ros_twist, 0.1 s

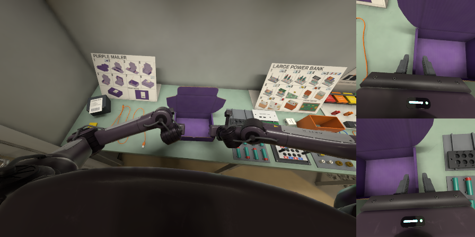R 443 -170 111, 61 3 -79, 6 -100 0, 34. L 432 58 110, 61 3 -79, 5 -100 0, 34. Base. Head 6 58. Camera 122 5 697, 52 5 -85, 10 -100 0

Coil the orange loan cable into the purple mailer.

right_twist: {linear: {x: -0.005, y: 0.018, z: -0.001}, angular: {x: 0.00, y: 0.00, z: 0.00}}
right_gripper: {position: 0.034}
left_twist: {linear: {x: -0.003, y: 0.012, z: -0.001}, angular: {x: 0.05, y: 0.02, z: -0.09}}
left_gripper: {position: 0.034}
cmd_vel: {linear: {x: 0.000, y: 0.000}, angular: {z: 0.00}}
head: {pan: 0.00, tilt: 0.00}
